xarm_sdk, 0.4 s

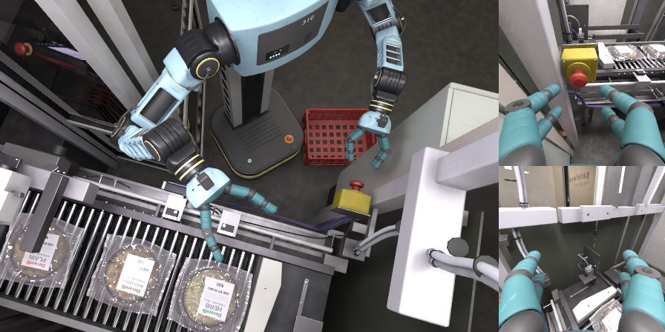R 492 -350 1351, 96 20 -18, 21 -98 4, 112, tips 19 -66 131, 19 66 131, -19 66 131, -19 -66 131. L 471 44 1073, 62 -66 -42, -73 -68 -3, 54, tips 19 33 131, 19 -38 131, -19 -38 131, -19 38 131. Camera 525 -363 2010, -20 12 -97, 49 87 1
right.set_servo_cartesian([491.5, -350.0, 1350.9, 167.1, -79.6, 24.8])
right.set_gripper_position(850)
right.move_thumb(18.6, -65.8, 131.2)
right.move_index(18.6, 65.7, 131.2)
right.move_middle(-18.6, 65.7, 131.2)
right.move_ring(-18.6, -65.7, 131.2)
left.set_servo_cartesian([470.7, 43.6, 1073.0, -176.2, -64.9, -50.8])
left.set_gripper_position(415)
left.move_thumb(18.6, 32.6, 131.2)
left.move_index(18.6, -38.1, 131.2)
left.move_middle(-18.6, -38.1, 131.2)
left.move_ring(-18.6, 38.0, 131.2)

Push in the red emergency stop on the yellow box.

right.set_servo_cartesian([491.5, -349.9, 1350.8, 166.7, -79.6, 25.2])
left.set_servo_cartesian([477.3, 43.2, 1036.9, -179.7, -65.2, -42.5])
left.set_gripper_position(307)
left.move_thumb(18.6, 24.7, 131.3)
left.move_index(18.6, -30.5, 131.3)
left.move_middle(-18.6, -30.5, 131.3)
left.move_ring(-18.6, 30.4, 131.3)
